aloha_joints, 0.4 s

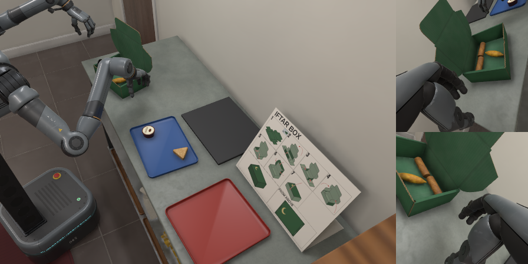R joints 8 48 0 123 52 -81 6, 537 -303 123, 0 0 -100, 92 39 0, 72, tips 16 2 124, 28 91 125, 6 91 125, -17 91 121. L joints 40 56 -23 106 82 -77 -16, 597 187 180, 0 -1 -100, -53 85 -1, 36, tips 17 -21 123, 26 -73 125, 6 -73 124, -15 -73 121. Torso joints 633. Base. Camera -158 -1345 1128, 50 47 -73, 69 -73 0
[0.704, 0.969, -0.402, 1.844, 1.429, -1.348, -0.277, 0.37, 0.017, -0.021, 0.123, 0.026, -0.073, 0.125, 0.006, -0.073, 0.124, -0.015, -0.073, 0.121, 0.140, 0.834, -0.005, 2.142, 0.911, -1.415, 0.108, 0.75, 0.016, 0.002, 0.124, 0.028, 0.091, 0.125, 0.006, 0.091, 0.125, -0.017, 0.091, 0.121, 0.633, 0.000, 0.000, 0.000]

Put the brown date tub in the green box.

[0.704, 0.970, -0.403, 1.845, 1.428, -1.348, -0.276, 0.37, 0.017, -0.021, 0.123, 0.026, -0.073, 0.125, 0.006, -0.072, 0.124, -0.015, -0.073, 0.121, -0.080, 0.825, 0.164, 2.207, 0.795, -1.400, 0.240, 0.75, 0.016, 0.002, 0.124, 0.027, 0.091, 0.125, 0.006, 0.091, 0.125, -0.017, 0.091, 0.121, 0.633, 0.000, 0.000, 0.000]
